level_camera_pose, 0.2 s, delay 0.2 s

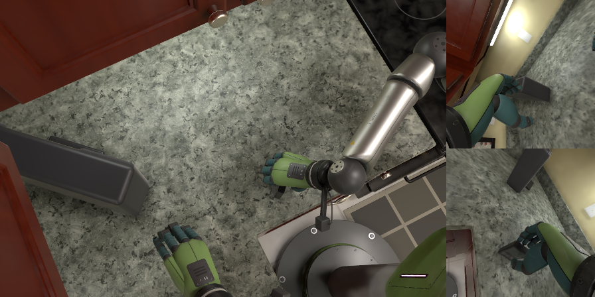R 139 1135 207, 1 100 3, -96 0 29, 42, tips 15 19 124, 21 75 125, 4 75 125, -12 76 122, -27 78 109. L -76 908 31, -38 92 12, 29 24 -93, 70, tips 15 -5 125, 21 -89 125, 4 -89 125, -12 -90 122, -28 -92 108. Camera 2127, 0 97 25, 100 0 0
R535784302501600503404500529042t500500500i500500500m500500500r500500500l500500500 L481727258462592512529524407070t500500500i500500500m500500500r500500500l500500500

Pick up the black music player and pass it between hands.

R535784302501600503404500529029t500511501i502496501m499496502 L481727258462592512529524407069i500500501m500501500
